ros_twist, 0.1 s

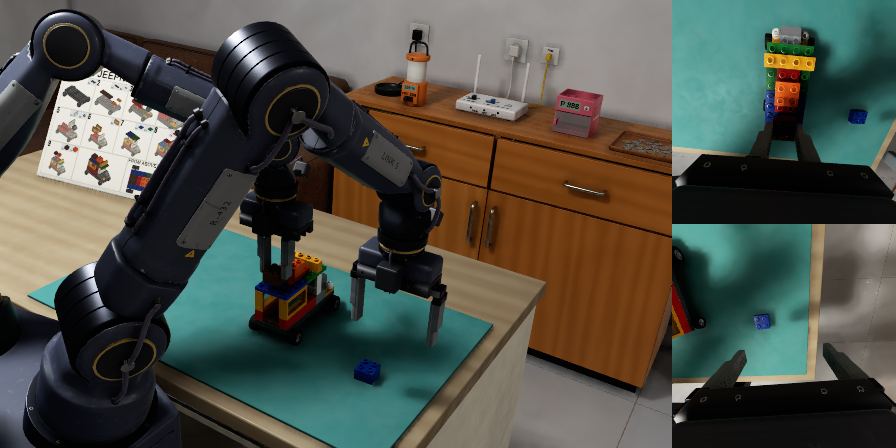R 408 -391 138, 0 1 -100, 5 -100 -1, 110. L 432 -157 141, 0 0 -100, 5 -100 0, 31. Base. Camera -393 -779 719, 77 47 -43, 54 -84 5

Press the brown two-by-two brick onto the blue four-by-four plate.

right_twist: {linear: {x: 0.000, y: 0.000, z: 0.000}, angular: {x: 0.00, y: 0.00, z: 0.00}}
right_gripper: {position: 0.110}
left_twist: {linear: {x: 0.001, y: -0.002, z: -0.019}, angular: {x: 0.00, y: 0.00, z: 0.00}}
left_gripper: {position: 0.000}
cmd_vel: {linear: {x: 0.000, y: 0.000}, angular: {z: 0.00}}
